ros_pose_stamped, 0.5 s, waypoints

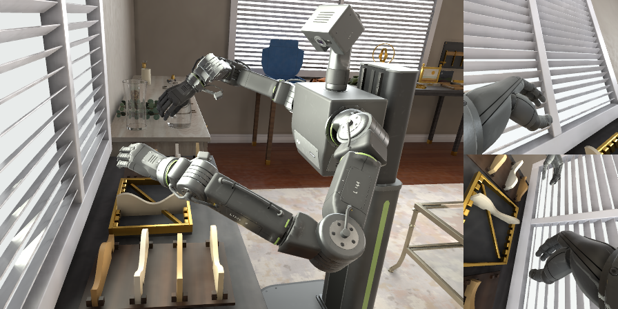R 567 -150 1031, 46 -35 -82, 63 78 1, 26, tips 13 20 105, 18 59 106, 4 58 105, -10 59 103, -23 61 92. L 651 171 1004, 40 -76 -52, -71 10 -69, 26, tips 13 -20 104, 18 -58 105, 3 -59 105, -10 -59 102, -23 -61 92. Base. Camera 592 966 1331, -19 -91 -36, -98 19 6
right_pose: {position: {x: 0.5671, y: -0.1502, z: 1.0313}, orientation: {x: 0.318, y: 0.898, z: -0.096, w: 0.287}}
right_gripper: {position: 0.0258}
right_thumb: {thumb_x: 0.0125, thumb_y: 0.0202, thumb_z: 0.1050}
right_index: {index_x: 0.0182, index_y: 0.0588, index_z: 0.1056}
right_middle: {middle_x: 0.0038, middle_y: 0.0585, middle_z: 0.1053}
right_ring: {ring_x: -0.0100, ring_y: 0.0586, ring_z: 0.1026}
right_little: {little_x: -0.0228, little_y: 0.0609, little_z: 0.0920}
left_pose: {position: {x: 0.6515, y: 0.1711, z: 1.0038}, orientation: {x: 0.460, y: -0.740, z: 0.490, w: 0.034}}
left_gripper: {position: 0.0264}
left_thumb: {thumb_x: 0.0126, thumb_y: -0.0196, thumb_z: 0.1043}
left_index: {index_x: 0.0176, index_y: -0.0585, index_z: 0.1051}
left_middle: {middle_x: 0.0034, middle_y: -0.0587, middle_z: 0.1053}
left_ring: {ring_x: -0.0105, ring_y: -0.0591, ring_z: 0.1022}
left_little: {little_x: -0.0229, little_y: -0.0610, little_z: 0.0919}
base: {forward: 0.0000, left: 0.0000, turn_left: 0.000}

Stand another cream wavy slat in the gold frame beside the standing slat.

right_pose: {position: {x: 0.5670, y: -0.1501, z: 1.0312}, orientation: {x: 0.318, y: 0.899, z: -0.096, w: 0.287}}
right_gripper: {position: 0.0260}
right_thumb: {thumb_x: 0.0126, thumb_y: 0.0200, thumb_z: 0.1050}
right_ring: {ring_x: -0.0100, ring_y: 0.0584, ring_z: 0.1026}
right_little: {little_x: -0.0228, little_y: 0.0603, little_z: 0.0922}
left_pose: {position: {x: 0.6381, y: 0.2632, z: 0.9313}, orientation: {x: 0.647, y: -0.681, z: 0.235, w: 0.249}}
left_thumb: {thumb_x: 0.0128, thumb_y: -0.0194, thumb_z: 0.1047}
left_index: {index_x: 0.0176, index_y: -0.0590, index_z: 0.1054}
left_middle: {middle_x: 0.0034, middle_y: -0.0588, middle_z: 0.1054}
left_little: {little_x: -0.0231, little_y: -0.0603, little_z: 0.0913}
base: {forward: -0.0002, left: 0.0002, turn_left: 0.000}
